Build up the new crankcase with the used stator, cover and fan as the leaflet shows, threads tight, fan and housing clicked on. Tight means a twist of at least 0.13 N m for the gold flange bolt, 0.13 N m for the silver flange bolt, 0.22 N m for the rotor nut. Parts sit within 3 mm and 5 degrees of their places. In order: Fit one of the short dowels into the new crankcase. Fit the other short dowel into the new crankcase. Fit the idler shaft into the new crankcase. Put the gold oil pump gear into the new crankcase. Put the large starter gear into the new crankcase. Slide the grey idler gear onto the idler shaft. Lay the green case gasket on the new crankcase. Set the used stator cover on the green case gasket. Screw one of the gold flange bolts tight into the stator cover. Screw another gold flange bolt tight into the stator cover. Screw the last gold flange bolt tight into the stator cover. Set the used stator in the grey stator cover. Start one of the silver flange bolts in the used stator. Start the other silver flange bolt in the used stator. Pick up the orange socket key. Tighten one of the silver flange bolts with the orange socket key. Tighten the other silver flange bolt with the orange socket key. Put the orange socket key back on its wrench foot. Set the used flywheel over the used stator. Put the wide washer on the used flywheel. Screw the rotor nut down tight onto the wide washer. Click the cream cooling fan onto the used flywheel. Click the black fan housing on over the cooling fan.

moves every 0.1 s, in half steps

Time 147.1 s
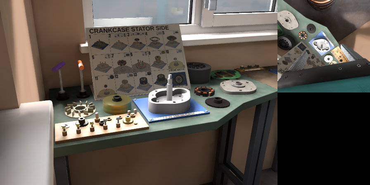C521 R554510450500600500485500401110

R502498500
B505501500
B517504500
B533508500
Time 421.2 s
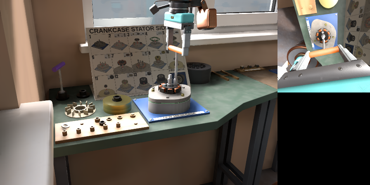C521 R533546467500600500470500595089

R502498500500608500500
R500496500500582500500
R500484500500548500500
R502474500500518500500
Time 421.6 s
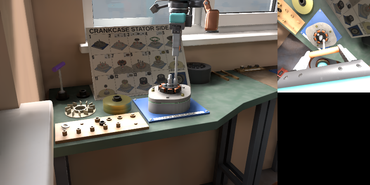C521 R533546467501600500525500597089

R502474500500482500500
R504484497500452502500
R502494498500418500500
R502496498500392500500
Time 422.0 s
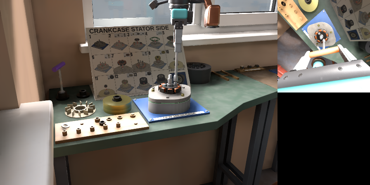C521 R533543467500600500501500600089

R502496498502376500500
R502496498500372500500
R502496498500370500500
R502498500500370500500
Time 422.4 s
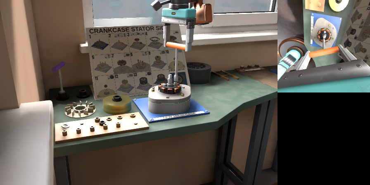C521 R533543467501600500430501572089

R502496500500368502500
R502496500500368502500
R502496498500370502500
R502498498500370500500
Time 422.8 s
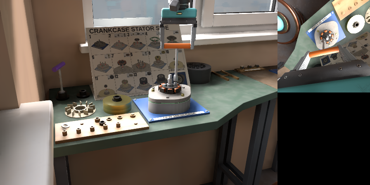C521 R533543467500600500400500498089

R502496498500370500500
R502496498500368500500
R502496500500370500500
R502496500500370500500
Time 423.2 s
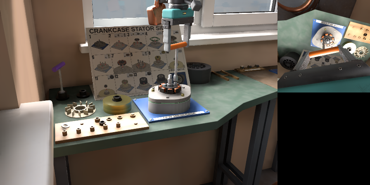C521 R533543467501600500433501425089

R502496500498370500500
R502496498498368500500
R502498498498368500500
R502498498500370500500
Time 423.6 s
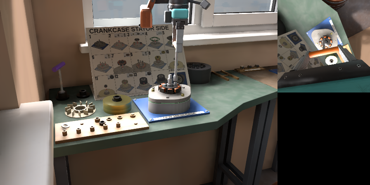C521 R533543467501600500509500400089

R502496500500370500500
R502496500498370500500
R502496500498368500500
R502498498498368500500
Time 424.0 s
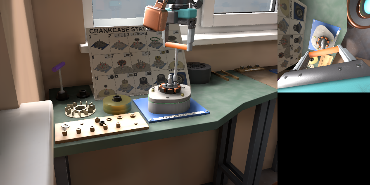C521 R533543467500600500579500438089

R502496498500370500500
R502496498500374500500
R502496498500392500500
R502496498500416500500
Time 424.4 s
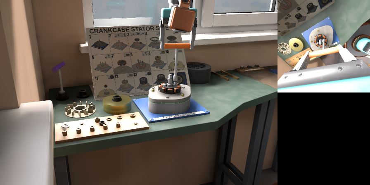C521 R533543467500600500599500512089

R502498500500452500500
R502496500500478500500
hold
R502496498
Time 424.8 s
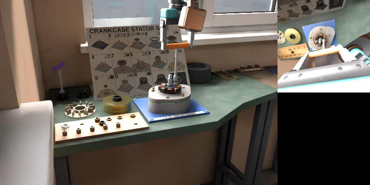C521 R533543467500600500594500533089

hold
R502498498
R504504499
R504512499
R504516499
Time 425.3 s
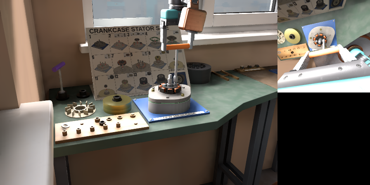C521 R533544467500600500594500533089

R502516498
hold
R502502498502498500500
hold
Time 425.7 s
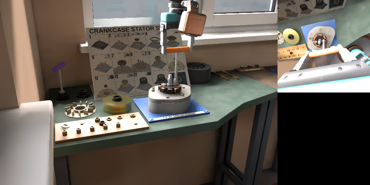C521 R533546467500600500594500533089

hold
hold
R502500500500524500500
R502500500500550500500
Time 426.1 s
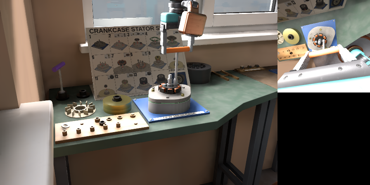C521 R534546467500600500595500531089

R502500500500584500500
R502500500500610500500
R502500500500626500500
R502500500500632500500
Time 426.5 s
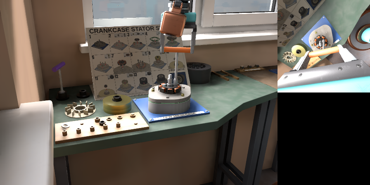C521 R534546467501600500596499470089

R502498500502632500500
R502498498502632500500
R502498498502632500500
R502498500502630502500
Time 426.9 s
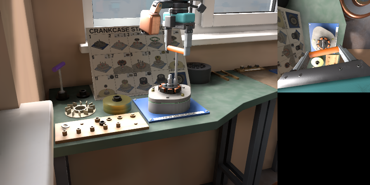C521 R533546467501600499543499410089

R502498500502630502500
R502498500502630500500
R502498500502632500500
R502498500504632499500
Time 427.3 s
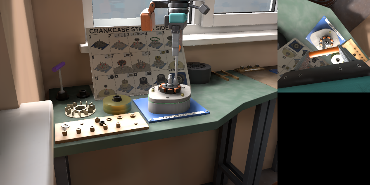C521 R533546467501600499464499407089

R502498500504632499500
R502498500504630499500
R502498500504630499500
R502498500504630499500
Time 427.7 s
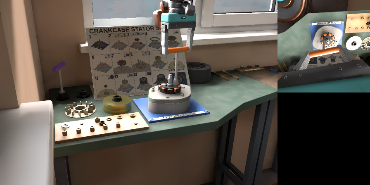C521 R534546467500600499407499463089

R502498500502632498500
R502498502502632498500
R502498502502632498500
R502498500502630498500
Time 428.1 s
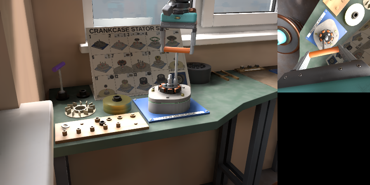C521 R533546467500600499410500543089

R502498500502630498500
R502498500502630498500
R502498500502630498500
R502498500502628498500
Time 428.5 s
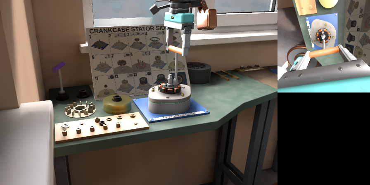C521 R533546467500600500469500595089

R502498500500608498500
R504496499500584498500
R504484499500548500500
R504474499500518500500
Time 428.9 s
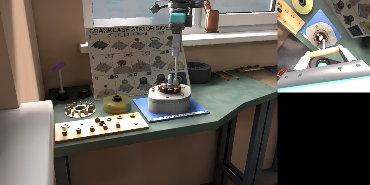C521 R533546467500600500525500597089

R504474499500482500500
R502484500502452498500
R500494498500418498500
R500496498500392500500
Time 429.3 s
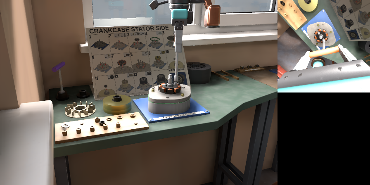C521 R533543467501600500501500600089

R502496498500376500500
R504496497500370502500
R502496498500370500500
R502498498500370500500
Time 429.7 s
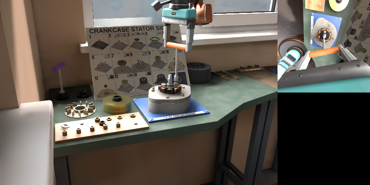C521 R534543467501600500430501571089

R502498500500370500500
R502496498500368502500
R502496500500368502500
R502496498500370502500
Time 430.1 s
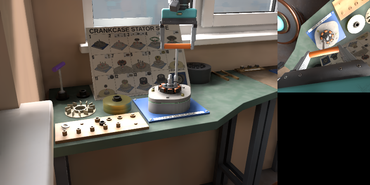C521 R533543467501600500400501497089

R502498498500370500500
R502496498500370500500
R502496500500368500500
R502496500500368500500
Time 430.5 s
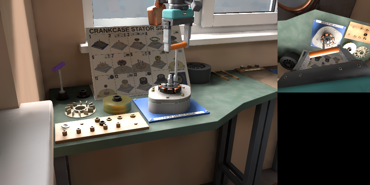C521 R533543467501600500434501425089

R502496500498370500500
R502496498498370500500
R502496498498370500500
R502496498500370500500
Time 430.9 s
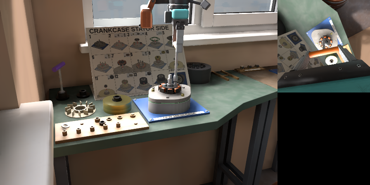C521 R533543467500600500509500400089

R502498498500370500500
R502498500500370500500
R502498500498368500500
R504496499498368500500
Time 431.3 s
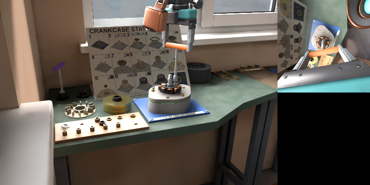C521 R533543467500600500579500438089

R502496498500368498500
R502496498500374500500
R502496498500392500500
R502496500500418500500
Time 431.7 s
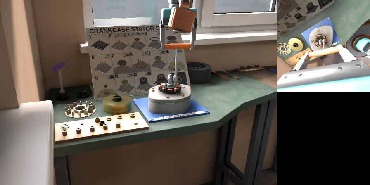C521 R533543467500600500599500512089

R502496500500452500500
R502498498500478498500
hold
R502496498
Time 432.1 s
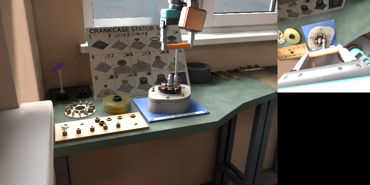C521 R534543467501600500594499533089

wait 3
R502498500
hold
R504498499500498502500
hold
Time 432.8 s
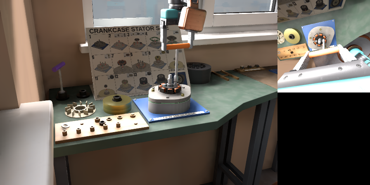C521 R534543467501600500594499533089

hold
hold
hold
R500504498
R500512498
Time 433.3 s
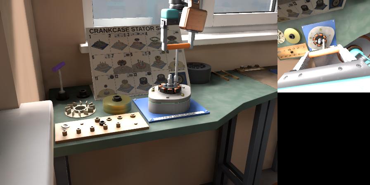C521 R534544467500600500594500534089

R502516498
R502514498
R502508498
hold
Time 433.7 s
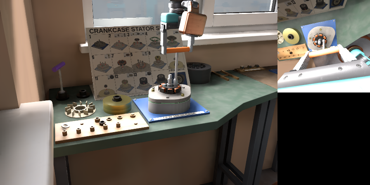C521 R534546467500600500594500534089

hold
R502500500500524500500
R502500500500550500500
R502500500500584500500
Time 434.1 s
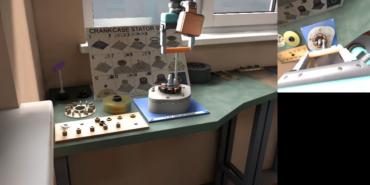C521 R534546467500600500598500521089

R502500500500610500500
R502500500502626500500
R502500500502632500500
R502500500502632500500
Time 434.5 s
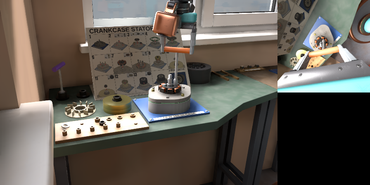C521 R534546467501600500587499452089

R502500500502632500500
R502500500502632500500
R502500500502632500500
R502500500502632500500
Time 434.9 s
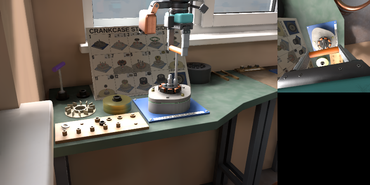C521 R534546467501600499524499403089

R502500500502632500500
R502500500504632499500
R502498500504632499500
R502498500504632499500
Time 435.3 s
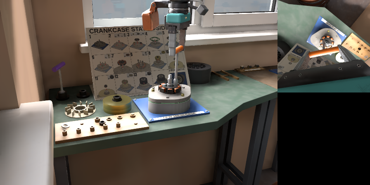C521 R534547467500600499446499416089

R502498500502632500500
R502498500502632500500
R502498500502632498500
R502498500502630498500
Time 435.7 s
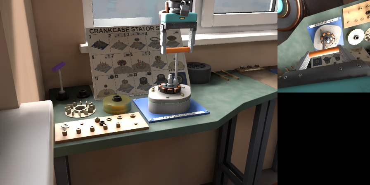C521 R534547467500600499401499483089

R502498500502630498500
R502498500502630498500
R502498500502632498500
R502498500502632498500
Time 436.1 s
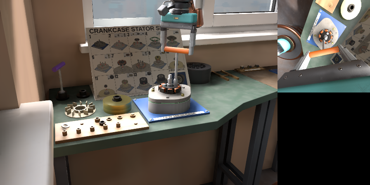C521 R533547467499600499420500560089

R502498500502632498500
R504498499502630498500
R504498499500626498500
R504498499500608498500
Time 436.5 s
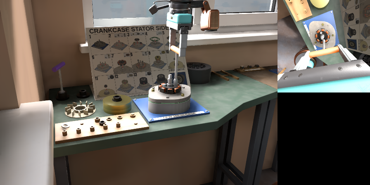C521 R533547467500600500489500599089

R502496500500584498500
R502484500500548498500
R504474499500518498500
R504474499500482500500
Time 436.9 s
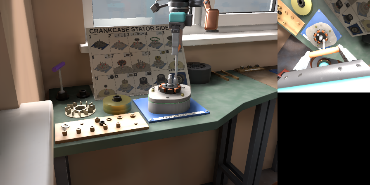C521 R533545467500600500527500596089

R504484499502452500500
R502494498500418500500
R502498498500392500500
R502498498500376500500
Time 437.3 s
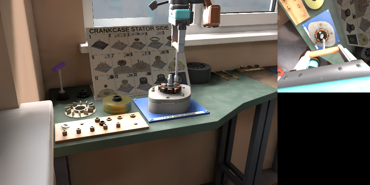C521 R534543467501600500483500599089

R502496498500372500500
R502496498500370500500
R502496498500370500500
R502496500500368502500
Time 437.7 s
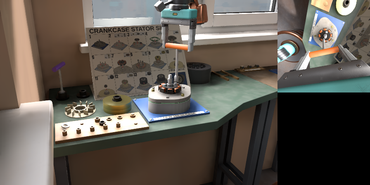C521 R534543467501600500417501556089

R502496500500368502500
R502496500500370502500
R502498498500370500500
R502498498500370500500
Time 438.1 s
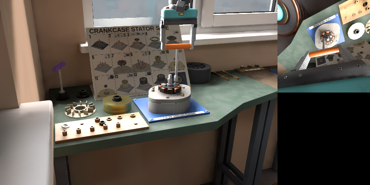C521 R534543467501600500403501478089

R502496498500368500500
R502496498500368500500
R502496498500368500500
R502496500498370500500
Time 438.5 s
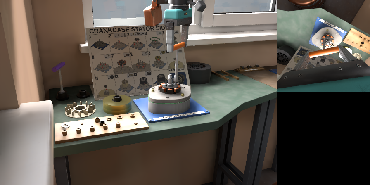C521 R534543467501600501450501413089

R502496500498370500500
R502496500498370500500
R502498498498370500500
R502498498498370500500
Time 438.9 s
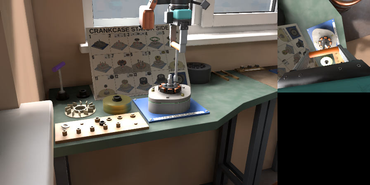C521 R534543467501600500529500404089

R502496498500370500500
R502496500500370500500
R502496500500368500500
R502498500498368500500
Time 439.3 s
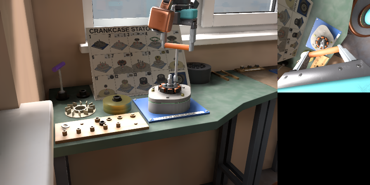C521 R534543467500600500590500456089

R502496498498372500500
R502496498500392500500
R502496498500418500500
R502498498500452500500
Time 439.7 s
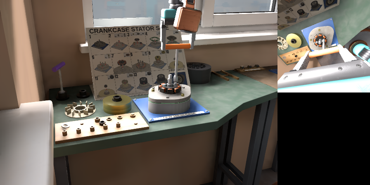C521 R534543467500600500597500523089

hold
R502496500502494500500
hold
hold
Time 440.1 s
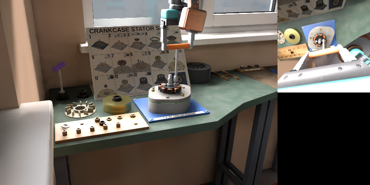C521 R534543467500600500594500533089

R502504498500500500500
R501514496
R501518496
R502514498
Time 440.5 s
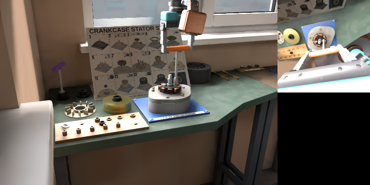C521 R533546467500600500594500533089

R502506500
hold
hold
R502500498500524500500
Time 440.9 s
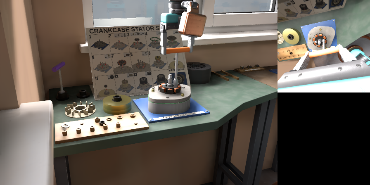C521 R534547467500600500594500533089

R502500498500552500500
R502500498500588500500
R502500500500614500500
R502500500500630500500
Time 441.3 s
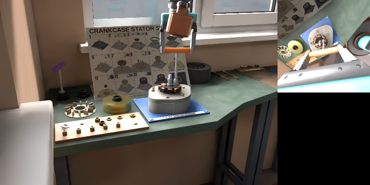C521 R533547467501600500599499488089

R502500500500634500500
R502500498502634500500
R502500498502634500500
R502500498502634500500
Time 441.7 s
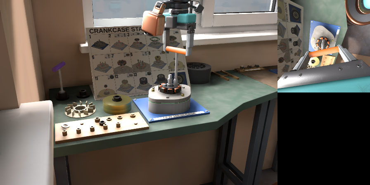C521 R533547467501600500558499418089

R502500500502634500500
R502498500502634500500
R502498500502634500500
R502498500502634500500
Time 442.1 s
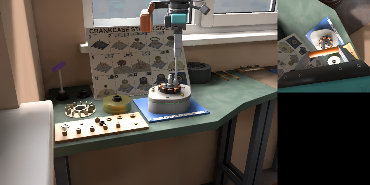C521 R533547467501600499478499402089

R502498500502634500500
R502498500502634500500
R502498500502634500500
R502498498502634500500
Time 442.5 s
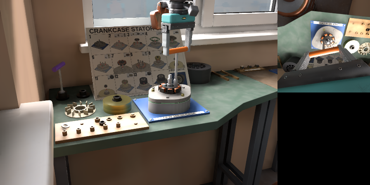C521 R533547467500600499413499451089

R502498498502632498500
R502498498502632498500
R502498500502632498500
R504498499502634498500
